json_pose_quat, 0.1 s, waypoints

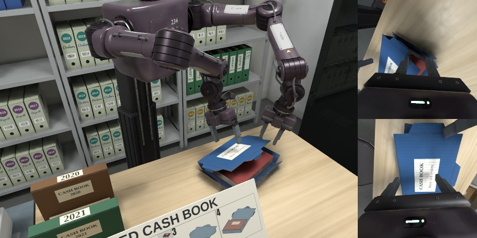R 406 23 86, 39 0 -92, 92 -1 39, 96. L 518 133 81, -17 -18 -97, 93 28 -22, 44. Base. Camera 821 -669 693, -58 61 -54, 74 68 -3
{"right": {"position": [0.406, 0.023, 0.086], "rotation": [0.139, 0.696, 0.691, 0.141], "gripper": 0.096}, "left": {"position": [0.518, 0.133, 0.081], "rotation": [0.018, -0.587, -0.800, 0.124], "gripper": 0.044}, "base": [0.000, 0.000, 0.000]}

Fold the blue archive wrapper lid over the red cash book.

{"right": {"position": [0.411, 0.052, 0.062], "rotation": [0.143, 0.695, 0.691, 0.142]}, "left": {"rotation": [0.019, -0.589, -0.798, 0.124]}}
